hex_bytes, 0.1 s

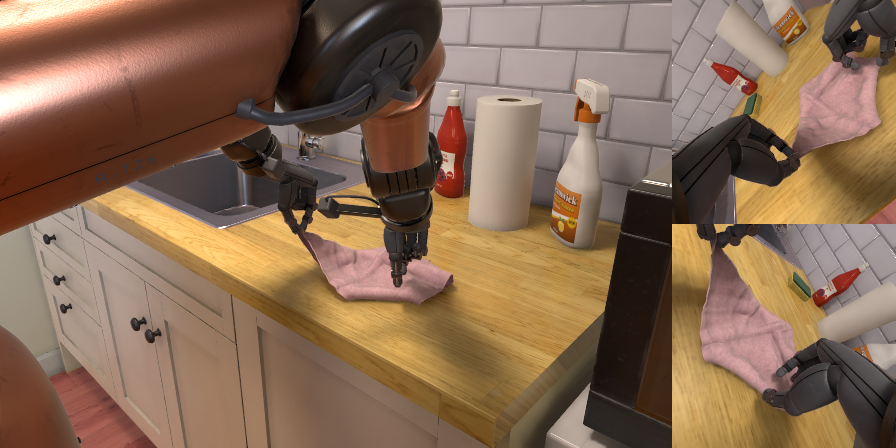R 82 339 660, -1 100 1, 31 0 95, 11, tips 13 22 104, 12 56 105, 5 37 63, -8 34 55. L -61 300 742, 0 100 0, -71 0 -71, 0, tips 13 -33 103, 14 -46 103, 6 -37 55, -9 -35 48. Camera 385, -1 37 93, 100 2 0

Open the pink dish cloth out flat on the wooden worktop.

801800800800800800DC48008008008008008008008008008008008007FF800800800800800FFF800800800800800800800800800800800800
